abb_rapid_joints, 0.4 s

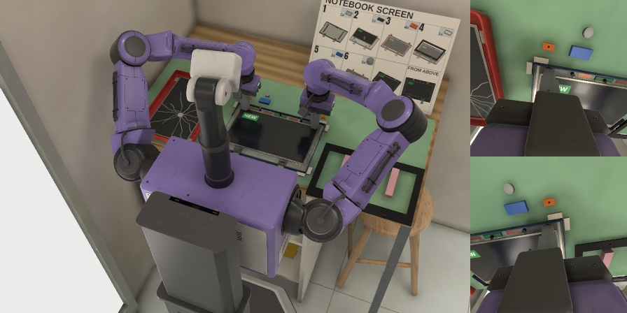R joints 125 26 53 98 -36 -81 79, 502 -104 33, 1 0 -100, 0 -100 0, 0. L joints 132 26 44 100 -33 -76 71, 503 132 33, 1 0 -100, 0 -100 0, 0. Torso joints 638. Base. Camera -562 -357 1228, 56 28 -78, 39 -92 -6
T_ROB_R: MoveAbsJ [125.3,25.9,52.9,97.7,-36.4,-81.4,79.0], vmax, fine, tool0;
T_ROB_R: g_MoveTo 0.0;
T_ROB_L: MoveAbsJ [131.8,25.8,44.2,99.6,-32.8,-75.8,71.3], vmax, fine, tool0;
T_ROB_L: g_MoveTo 0.0;
Set_torso [638.0];
Set_base [0.0,0.0,0.0];

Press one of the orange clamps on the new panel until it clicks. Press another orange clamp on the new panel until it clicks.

T_ROB_R: MoveAbsJ [125.3,25.6,52.9,97.3,-35.4,-82.1,78.9], vmax, fine, tool0;
T_ROB_R: g_MoveTo 0.4;
T_ROB_L: MoveAbsJ [131.7,25.6,44.2,99.1,-31.6,-76.7,71.0], vmax, fine, tool0;
T_ROB_L: g_MoveTo 0.4;
Set_base [-0.1,0.0,0.0];
